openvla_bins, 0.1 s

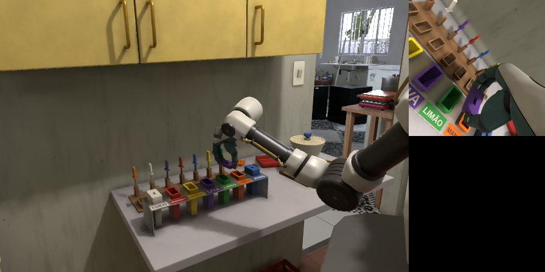R 78 89 1000, 18 89 42, -64 -22 74, 47, tips 15 16 124, 23 78 125, 6 78 125, -10 42 56, -22 42 51. Base. Camera 517, -3 -96 -28

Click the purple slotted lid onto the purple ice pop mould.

115 134 120 129 136 130 84 128 128 128 128 128 128 128 128 128 128 128 128 128 128 128 128 128 128
